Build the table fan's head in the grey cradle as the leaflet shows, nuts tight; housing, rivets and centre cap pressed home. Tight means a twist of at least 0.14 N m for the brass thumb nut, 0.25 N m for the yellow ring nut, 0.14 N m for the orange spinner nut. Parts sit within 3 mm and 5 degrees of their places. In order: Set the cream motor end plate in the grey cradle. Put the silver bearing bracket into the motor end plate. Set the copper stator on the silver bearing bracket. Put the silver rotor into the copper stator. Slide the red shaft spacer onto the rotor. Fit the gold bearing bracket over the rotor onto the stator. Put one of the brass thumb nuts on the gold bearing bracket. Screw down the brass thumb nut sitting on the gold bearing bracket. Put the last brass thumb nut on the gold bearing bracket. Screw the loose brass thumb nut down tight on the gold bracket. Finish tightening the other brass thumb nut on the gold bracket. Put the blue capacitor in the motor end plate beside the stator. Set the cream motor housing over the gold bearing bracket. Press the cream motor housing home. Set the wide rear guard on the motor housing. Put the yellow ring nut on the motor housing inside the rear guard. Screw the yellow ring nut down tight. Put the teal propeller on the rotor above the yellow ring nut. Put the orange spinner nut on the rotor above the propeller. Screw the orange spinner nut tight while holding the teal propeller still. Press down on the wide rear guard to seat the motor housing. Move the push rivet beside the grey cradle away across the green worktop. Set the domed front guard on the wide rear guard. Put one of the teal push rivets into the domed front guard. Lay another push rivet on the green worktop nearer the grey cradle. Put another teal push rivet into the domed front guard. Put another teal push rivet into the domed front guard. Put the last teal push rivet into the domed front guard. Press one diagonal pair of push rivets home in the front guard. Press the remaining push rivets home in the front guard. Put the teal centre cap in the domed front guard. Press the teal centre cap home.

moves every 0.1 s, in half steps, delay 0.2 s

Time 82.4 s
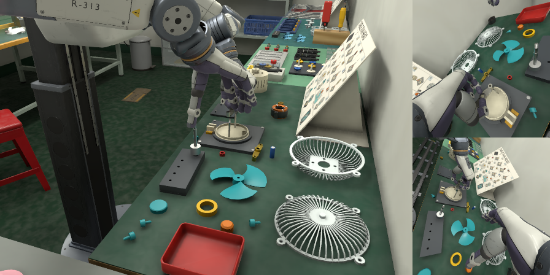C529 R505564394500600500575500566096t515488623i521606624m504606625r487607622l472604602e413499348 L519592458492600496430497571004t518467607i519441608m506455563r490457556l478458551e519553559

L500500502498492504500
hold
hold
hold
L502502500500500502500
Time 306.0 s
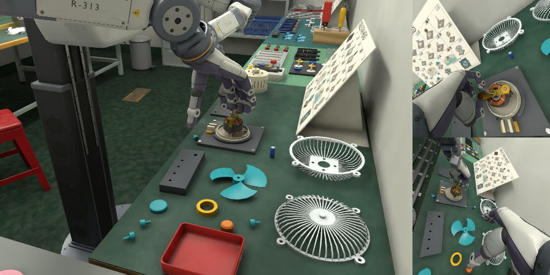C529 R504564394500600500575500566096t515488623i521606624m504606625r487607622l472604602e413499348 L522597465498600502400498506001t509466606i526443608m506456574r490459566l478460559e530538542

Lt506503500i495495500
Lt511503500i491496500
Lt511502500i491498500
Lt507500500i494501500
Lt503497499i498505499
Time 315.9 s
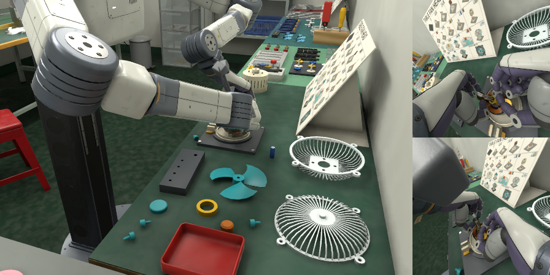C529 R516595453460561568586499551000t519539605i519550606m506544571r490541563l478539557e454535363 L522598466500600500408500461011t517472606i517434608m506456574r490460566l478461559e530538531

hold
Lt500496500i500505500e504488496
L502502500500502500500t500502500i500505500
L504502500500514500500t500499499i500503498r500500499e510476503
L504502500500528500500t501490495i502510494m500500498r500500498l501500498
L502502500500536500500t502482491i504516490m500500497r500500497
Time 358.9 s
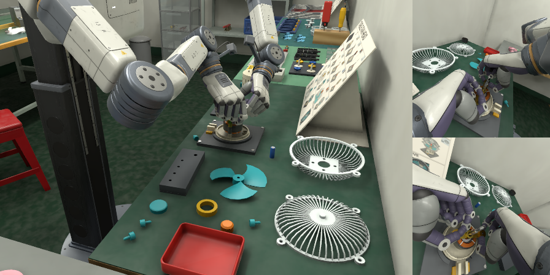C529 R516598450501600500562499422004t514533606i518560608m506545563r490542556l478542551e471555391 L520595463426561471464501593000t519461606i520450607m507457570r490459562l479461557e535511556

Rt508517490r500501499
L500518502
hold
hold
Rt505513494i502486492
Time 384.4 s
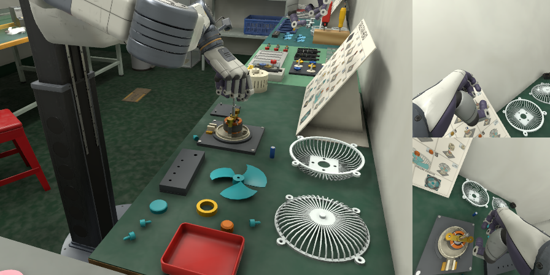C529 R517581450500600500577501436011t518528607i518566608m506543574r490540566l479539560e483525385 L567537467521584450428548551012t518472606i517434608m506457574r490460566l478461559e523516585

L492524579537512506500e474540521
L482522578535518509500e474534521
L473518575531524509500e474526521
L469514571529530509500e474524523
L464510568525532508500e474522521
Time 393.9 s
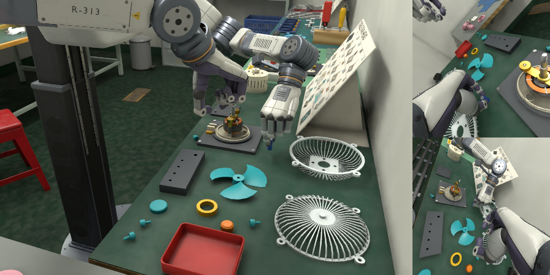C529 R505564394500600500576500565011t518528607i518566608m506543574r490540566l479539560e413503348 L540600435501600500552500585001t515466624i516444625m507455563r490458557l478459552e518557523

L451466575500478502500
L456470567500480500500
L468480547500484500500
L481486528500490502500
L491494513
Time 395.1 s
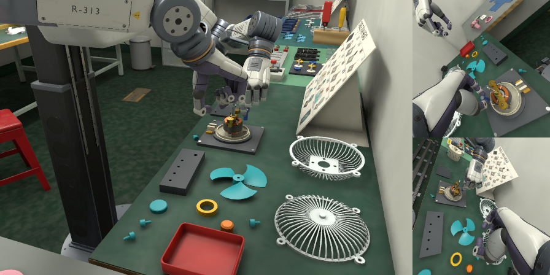C529 R505564394500600500576500565011t518528607i518566608m506543574r490540566l479539560e413503348 L527590454500600500533500594001t515466624i516444625m507455563r490458557l478459552e513563551

L500512500
L500512502
L500512500
L500512500
L500512500
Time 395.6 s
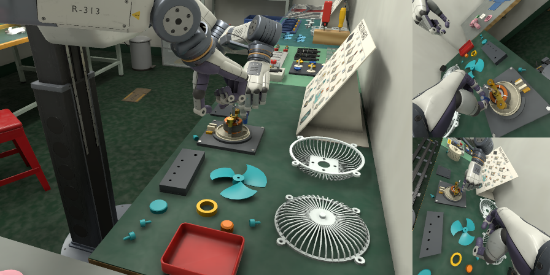C529 R505564394500600500576500565011t518528607i518566608m506543574r490540566l479539560e413503348 L527593454500600500533500594001t515466624i516444625m507455563r490458557l478459552e513564551

L500512500
L500512500
L500512500
L500512500
L500512500
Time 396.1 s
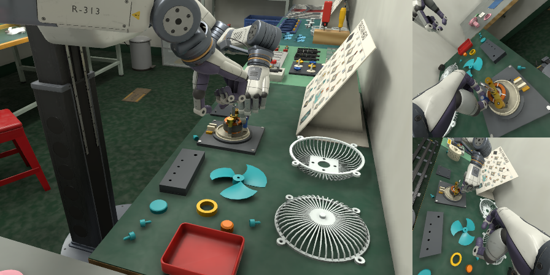C529 R505564394500600500576500565011t518528607i518566608m506543574r490540566l479539560e413503348 L527596454500600500533500594001t515466624i516444625m507455563r490458557l478459552e512565551

L500510500
L500510500
L500512500
L500512500
L500510500
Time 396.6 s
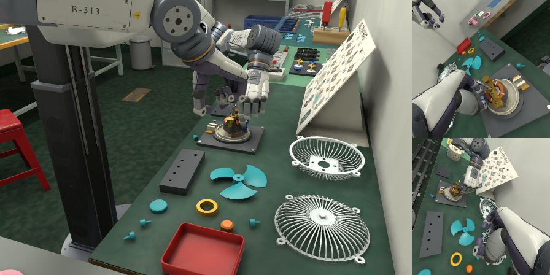C529 R505564394500600500576500565011t518528607i518566608m506543574r490540566l479539560e413503348 L527598454500600500533500594001t515466624i516444625m507455563r490458557l478459552e511565551

L498510500
L498508500
hold
L500500500
hold
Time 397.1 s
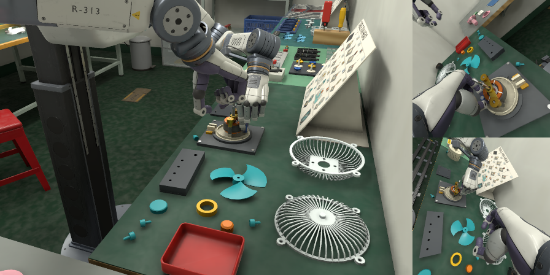C529 R505564394500600500576500565011t518528607i518566608m506543574r490540566l479539560e413503348 L527601454500600500533500594001t515466624i516444625m507455563r490458557l478459552e510566551

hold
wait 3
Lt502493498i501506498r500499499
Lt501497499i501503499
Lt500501500i500499500r500501500
Lt500503500i500497500r500501500
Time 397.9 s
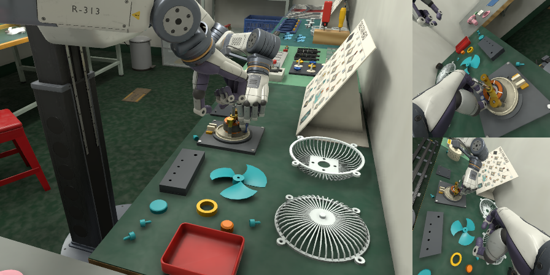C529 R505564394500600500576500565011t518528607i518566608m506543574r490540566l479539560e413503348 L527601454500600500533500594002t515466624i516444625m507455563r490458556l478459551e510566551

Lt500503500i499497500
hold
Lt500501500i499497500m500500502r500501502l500501502
Li500497500m500499504r500501504l500501504
Lm500500505r500501507l500501503
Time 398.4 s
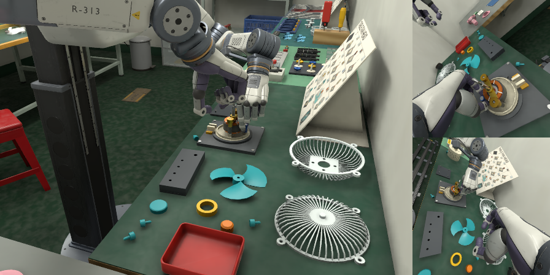C529 R505564394500600500576500565011t518528607i518566608m506543574r490540566l479539560e413503348 L526601454500600500533500594007t515469624i516440625m507455563r490459556l478459551e510566551

L500496500m499501507l501501505
L500492500m499502506r500500504
L500476502r500500502l501501504
L500458502m500500502r500500502l500500502
L500442500m500500502r500500502
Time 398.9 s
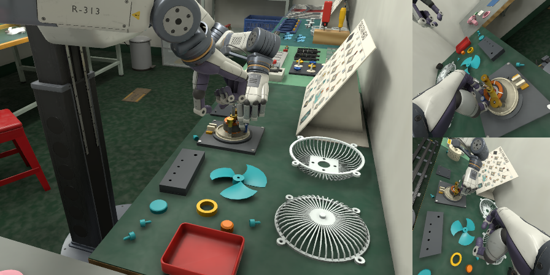C529 R505564394500600500576500565011t518528607i518566608m506543574r490540566l479539560e413503348 L526600454500600500533500594007t515470624i516437625m506457572r490460564l479461558e510566551

L500432500
L500426500
L500426500
L500440500
L500454498
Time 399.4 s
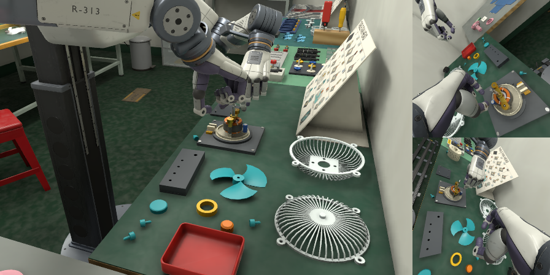C529 R505564394500600500576500565011t518528607i518566608m506543574r490540566l479539560e413503348 L526584455500600500533500594007t515470624i516437625m506457574r490460566l479461559e515562550

L500474498
L500490500
hold
hold
hold
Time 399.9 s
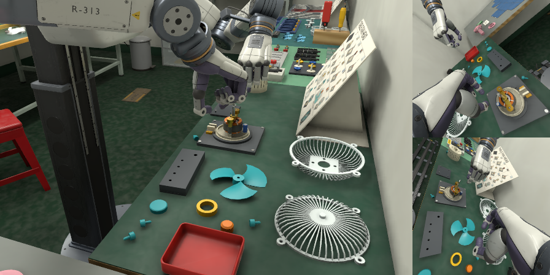C529 R505564394500600500576500565011t518528607i518566608m506543574r490540566l479539560e413503348 L526575454500600500533500594007t515470624i516437625m506457574r490460566l479461559e518558549

Li499499500
Lt500506502i500491502m500500507
Lt499520503i501478503m499492528
Lt500534500i504466500m498465546
Lt500536497i508467497m498441542
Li507478496m501446523
Lm502470504
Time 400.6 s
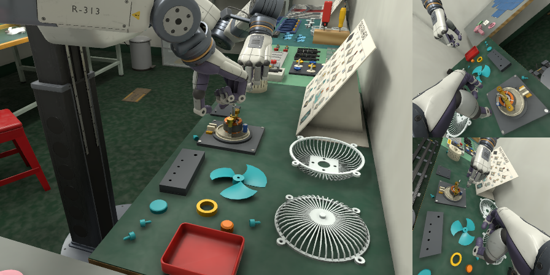C529 R505564394500600500576500565011t518528607i518566608m506543574r490540566l479539560e413503348 L526575454500600500533500594053t515493626i518410628m505440612r490460566l479461559e518558549

Lm502488500
hold
hold
L503498514500496500500t500488501i500508501m500510500
L507494531500494500500t500484501i500512501m500512500
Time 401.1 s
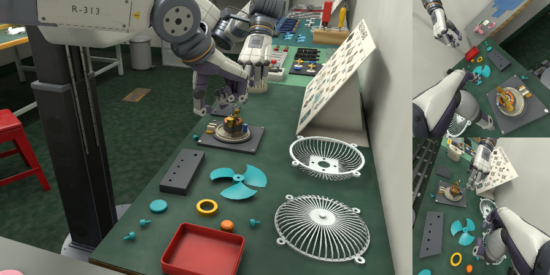C529 R505564394500600500576500565011t518528607i518566608m506543574r490540566l479539560e413503348 L526575454500600500533500594096t515512623i524394624m506394625r490460566l479461559e518558549

L512494559500488500500t500485501i500513501m500511500
L516494583500484500500t500488500i500511500m500512500
L520500599500480500500t500487500i500511500m500512500
L522506602500480500500t500487500i500510500m500512500
L522510602500480500500t500490500i500510500m500512500
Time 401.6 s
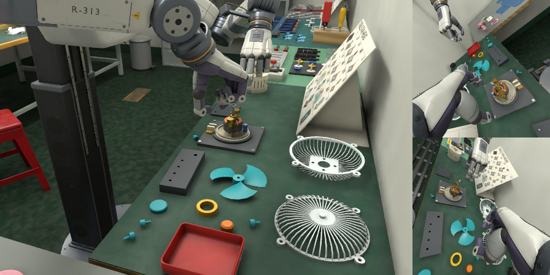C529 R505564394500600500576500565011t518528607i518566608m506543574r490540566l479539560e413503348 L529574468500600499524500597068t515493625i523411626m506410626r490460566l479461559e516558560

L522512602500480500500t500497500i500510500m500505500
L520512605500480500500t500498500i500505500m500505500
L521512606502480502500t500501500i500501500m500501500
L520512605502478502500t500495499i500502499m500505499r500500499l500500499
L522514604500478500500t500499500m500501500r500499500l501500500
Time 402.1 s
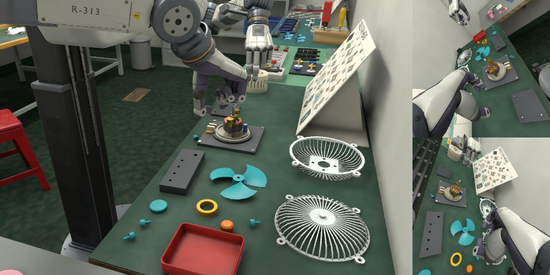C529 R505564394500600500576500565011t518528607i518566608m506543574r490540566l479539560e413503348 L534577494501600499506501600044t515482625i523424626m506423626r490460566l479461559e505553586

L522514602500480500500t500495499i500505499m500503499r500500499l500500499
L522512604500480500500t500499500i500501500m500501500r500500501l500500501
L522512604500480500500t500501500i500499500m500501500
L522514604502478500500i500498501
L520512599502480500500m500499500
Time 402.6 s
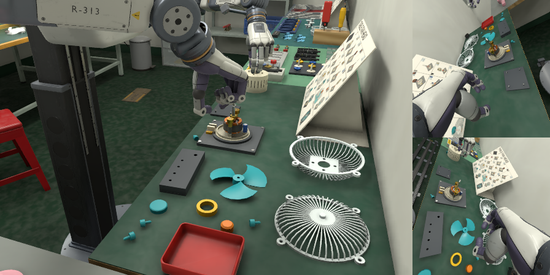C529 R505564394500600500576500565011t518528607i518566608m506543574r490540566l479539560e413503348 L540580521500600499487501599037t515479624i523427625m506426625r490460566l478461559e490539607

L517510591500482500500
L516510585500484500500
L521512588500482500500e512346497
L522510582502482500500e499408494
L514506559500486500500
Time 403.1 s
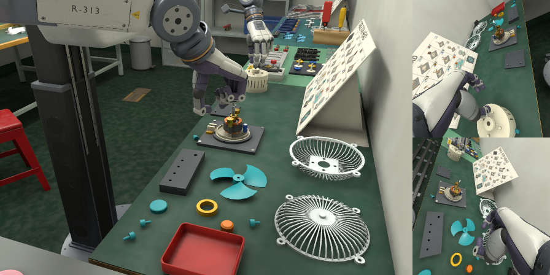C529 R505564394500600500576500565011t518528607i518566608m506543574r490540566l479539560e413503348 L544583545500600500472500596040t515481624i523426626m506425625r490460566l478461560e484506619

L504504536
hold
L500500502
hold
hold
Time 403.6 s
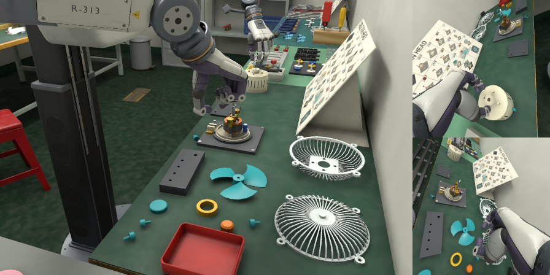C529 R505564394500600500576500565011t518528607i518566608m506543574r490540566l479539560e413503348 L547584556500600500464500593040t515481624i523426626m506425625r490460566l478461560e483493618

L500508500
L500518498
L500530498
L502538500
L502534500
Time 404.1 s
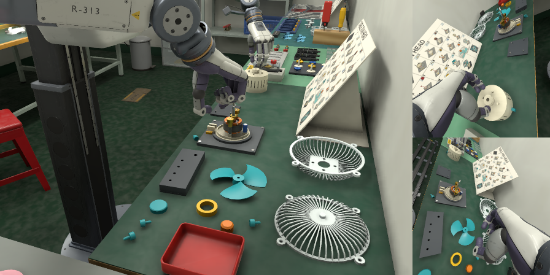C529 R505564394500600500576500565011t518528607i518566608m506543574r490540566l479539560e413503348 L547586556500600500464500593040t515481624i523426626m506425625r490460566l478461560e483495618

L500526500
L500514500
L500506500
hold
hold
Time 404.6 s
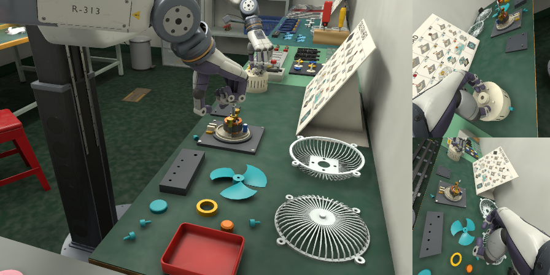C529 R505564394500600500576500565011t518528607i518566608m506543574r490540566l479539560e413503348 L547593556500600500464500593040t515481624i523426626m506425625r490460566l478461560e483502619

Lt500495500i500506499m500504500
hold
Li500506500m500504500
Lt500496500i500504500m500504500
Li500504500m500504500
Lt500497500i500505500m500504500
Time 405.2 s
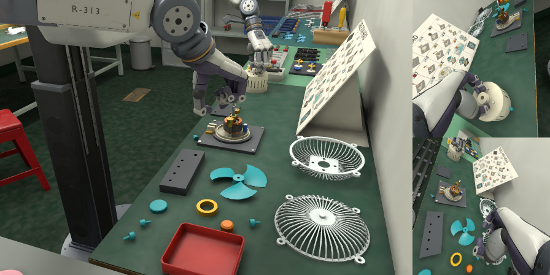C529 R505564394500600500576500565011t518528607i518566608m506543574r490540566l479539560e413503348 L547593556500600500464500593030t515476624i523432625m506429625r490460566l478461560e483503619

Lt500501500i500504500m500504500
Li500504500m500504500
Li500505500m500504500
Li501500500m500504500
Li500499500m500504500
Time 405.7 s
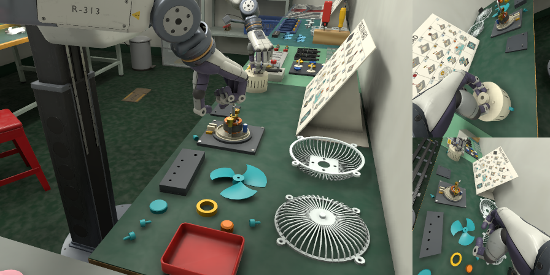C529 R505564394500600500576500565011t518528607i518566608m506543574r490540566l479539560e413503348 L547593556500600500464500593024t515476624i524437625m506436625r490460566l478461560e483503619

Lm500504500
Lt500496500i499502500m500501500
Lt501490498i499506499m500503498r500500497l501500498
Lt501488498m500504498
Lt501488497i499506498r500500497l501500497
Lt501487497i499506498m500506498r500500497l501500497
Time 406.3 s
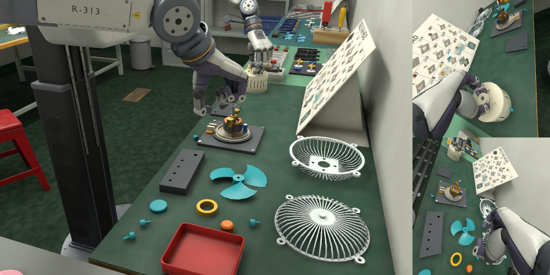C529 R505564394500600500576500565011t518528607i518566608m506543574r490540566l479539560e413503348 L547593556500600500464500593021t515475624i523439625m506439625r490460566l479461559e483503619

Lt501485496i499508497m500507497r500500497
Lr500500497l500500498
Lt501484496i499509498m500508497r500500497l500500498
Ll500500498
Lr500499497l500499498
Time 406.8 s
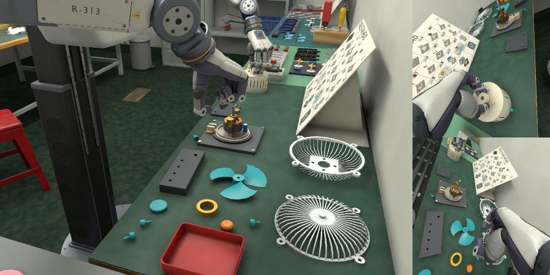C529 R505564394500600500576500565011t518528607i518566608m506543574r490540566l479539560e413503348 L547593556500600500464500593019t515474624i524440625m506439625r490460561l479461555e483503619

hold
hold
Lt501483496r499499498l500499498
hold
hold
Lr500498499
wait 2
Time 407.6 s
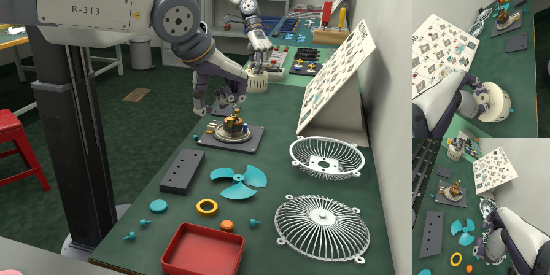C529 R505564394500600500576500565011t518528607i518566608m506543574r490540566l479539560e413503348 L547593556500600500464500593019t515474624i524440626m507439625r490458556l478459551e483503619

L500498500
L500494498
L497484494
L497474486
L490466465500498500500
L484460441t503482495i498509496
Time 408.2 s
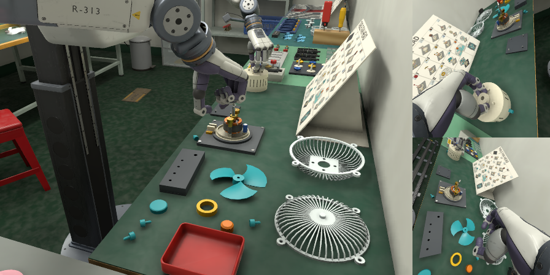C529 R505564394500600500576500565011t518528607i518566608m506543574r490540566l479539560e413503348 L547591555500600500464500593019t515474624i524440626m507439625r490457556l478459551e483501619

L476460420t503480494i498510496m499509496
L473462408t503478493i498511496m499510496
L473462406500498500500t503477493i498511496m499511495e488632499
L475462408500496500500
L475460406500496500500
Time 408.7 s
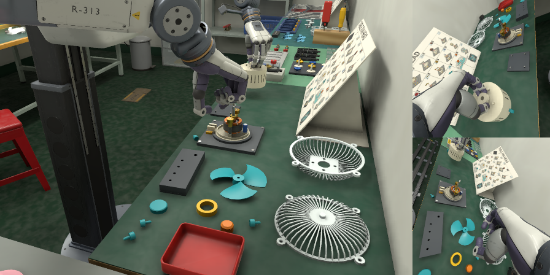C529 R505564394500600500576500565011t518528607i518566608m506543574r490540566l479539560e413503348 L542581537500600500463500593018t515473624i524440625m506439625r490457556l478459551e484505619

L474460404500498500500
L474462402500498500500
L472462404
L473462406500498500500
L472462404
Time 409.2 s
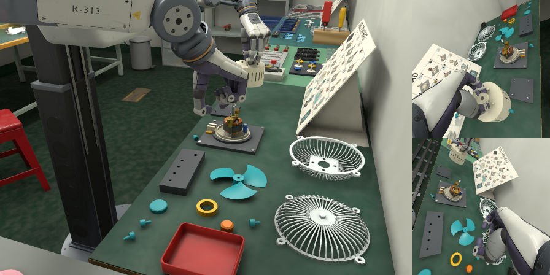C529 R505564394500600500576500565011t518528607i518566608m506543574r490540566l479539560e413503348 L535572513500600500461500592018t515473624i524440625m506439625r490457556l478459551e489537609

L472462404500498500500
L472462404
L473462406498498500500
L473464406
L472470404500498500500
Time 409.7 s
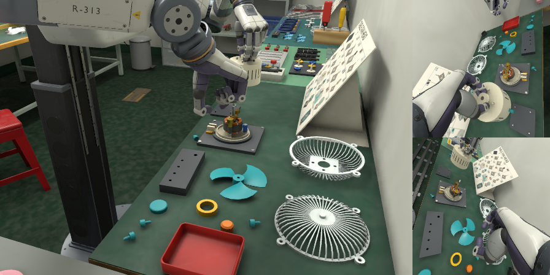C529 R505564394500600500576500565011t518528607i518566608m506543574r490540566l479539560e413503348 L528562489500600500459500591018t515473624i524440625m506439625r490457556l478459551e506551585

L472480402500498500500
L472496404500498500500
L473508414500498500500
L480512436
L486512459
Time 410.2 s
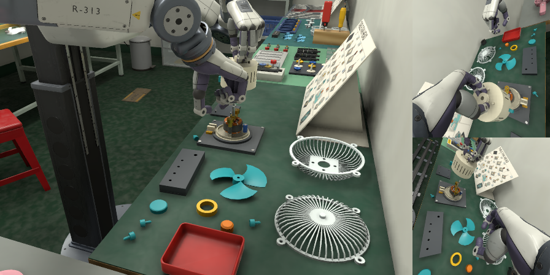C529 R505564394500600500576500565011t518528607i518566608m506543574r490540566l479539560e413503348 L522557464500600500458500591018t515473624i524440625m506439625r490457556l478459551e519555557

L494508482
hold
hold
hold
hold
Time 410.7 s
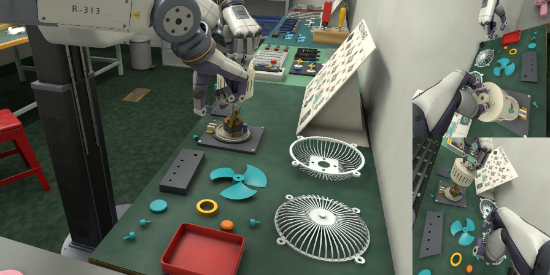C529 R505564394500600500576500565011t518528607i518566608m506543574r490540566l479539560e413503348 L519559457500600500457500590018t515473624i524440625m506439625r490457556l478459551e519556547

L500502500500498500500
L500504500500494500500
L498506500498492498500
L498506500498492498500
L498512502500492498500
L500518502
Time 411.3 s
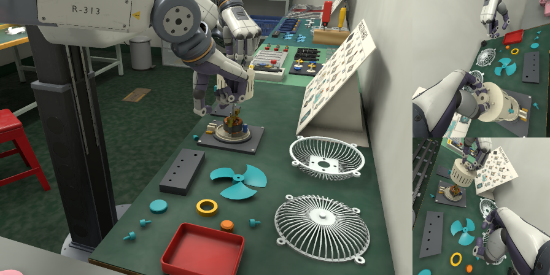C529 R505564394500600500576500565011t518528607i518566608m506543574r490540566l479539560e413503348 L519560457500600499454501589018t515473624i524440625m506439625r490457556l478459551e519557547

L500524500500498500500
L500528500
L500532500
L500536500
L500540500
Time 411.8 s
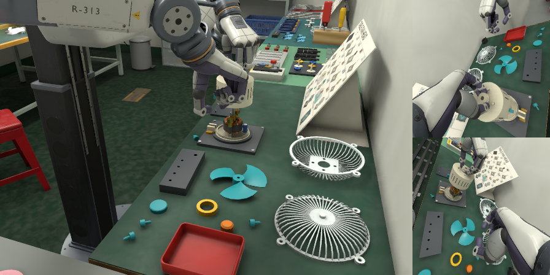C529 R505564394500600500576500565011t518528607i518566608m506543574r490540566l479539560e413503348 L519566457501600499451501587018t515473624i524440625m506439625r490457556l478459551e516560549

L500540500
L500532500
L500522500
L500510500
L498504500
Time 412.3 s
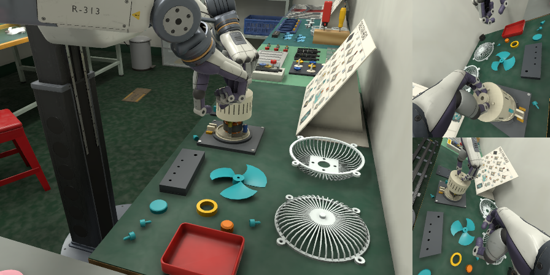C529 R505564394500600500576500565011t518528607i518566608m506543574r490540566l479539560e413503348 L519575457501600499451501587018t515473624i524440625m506439625r490457556l478459551e513563553

hold
L500500500
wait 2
L500504500
L500508500
L500510500
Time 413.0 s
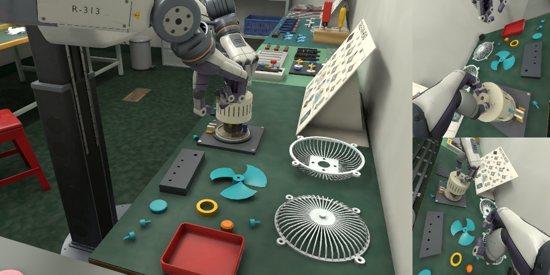C529 R505564394500600500576500565011t518528607i518566608m506543574r490540566l479539560e413503348 L519576457501600499451501587018t515473624i524440625m506439625r490457556l478459551e512564553

L500510500
L500510500
L500510500
L500510500
L500512500
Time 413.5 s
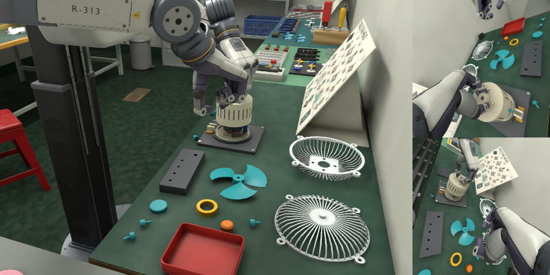C529 R505564394500600500576500565011t518528607i518566608m506543574r490540566l479539560e413503348 L519579457501600499451501587018t515473624i524440625m506439625r490457556l478459551e511565554

L498510500
L498510500
L500510500
L502512500
L500510500
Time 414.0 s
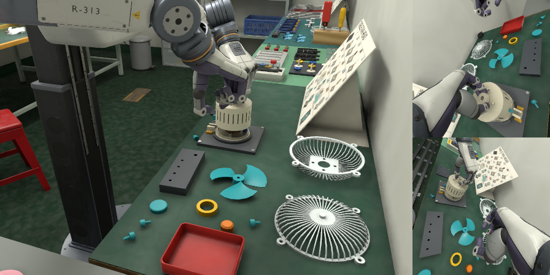C529 R505564394500600500576500565011t518528607i518566608m506543574r490540566l479539560e413503348 L519582457501600499451501587018t515473624i524440625m506439625r490457556l478459551e510565555

L500510500
L500508500
L500506500
hold
hold
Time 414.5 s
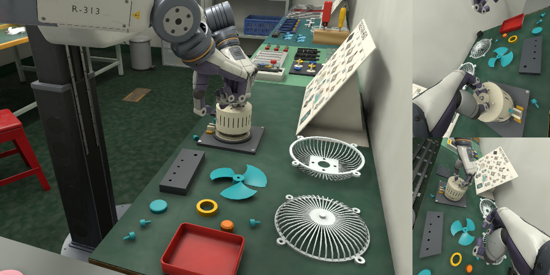C529 R505564394500600500576500565011t518528607i518566608m506543574r490540566l479539560e413503348 L519584457501600499451501587018t515473624i524440625m506439625r490457556l478459551e509566556

hold
L500502500
L500506502
L500508502
L500510500
L500510500
L500512500
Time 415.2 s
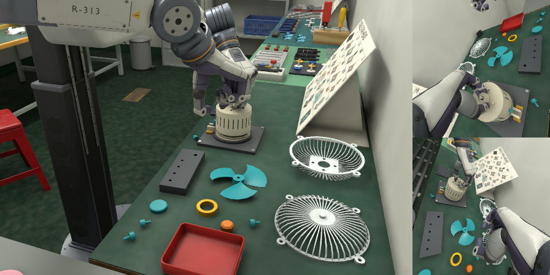C529 R505564394500600500576500565011t518528607i518566608m506543574r490540566l479539560e413503348 L519585457501600499451501587018t515473624i524440625m506439625r490457556l478459551e508567556

L500510500
L498510500
hold
L500504500
L500500500
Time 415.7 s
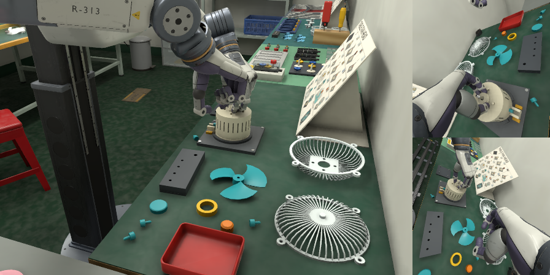C529 R505564394500600500576500565011t518528607i518566608m506543574r490540566l479539560e413503348 L519588457501600499451501587018t515473624i524440625m506439625r490457556l478459551e507567557

hold
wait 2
Lt504477493m499510496
hold
hold
L500506500
